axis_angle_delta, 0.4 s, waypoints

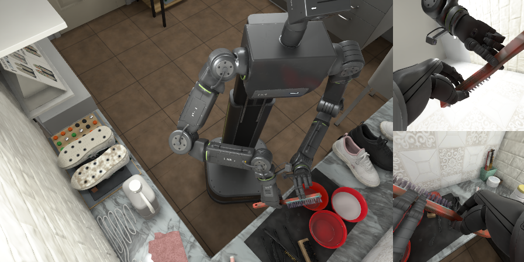R 459 -9 245, 6 55 -83, 96 -26 -10, 1, tips 12 29 104, 13 49 105, 5 37 56, -8 34 50, -18 33 45. L 458 60 288, 100 -4 7, 8 49 -87, 14, tips 16 -25 105, 20 -51 105, 6 -52 105, -9 -36 47, -18 -35 43. Base. Camera 712 -342 1271, -49 3 -87, 7 100 0

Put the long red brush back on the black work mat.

right position: 0.1 -0.1 -0.1; rotation: -0.60 0.76 -0.26 0.1; gripper: 0.0; thumb: 0.5 2.2 -0.9; index: 0.5 -2.1 -1.0; middle: 0.0 0.1 -0.3; ring: 0.0 0.1 -0.3; little: 0.0 0.1 -0.2
left position: 0.0 0.1 0.0; rotation: 0.81 0.35 0.47 0.5; gripper: 1.8; thumb: 0.0 0.3 0.0; index: 0.0 -0.3 0.0; middle: 0.0 -0.3 0.0; ring: 0.1 0.2 0.0; little: 0.1 0.1 0.1
base: -0.1 0.0 0.0
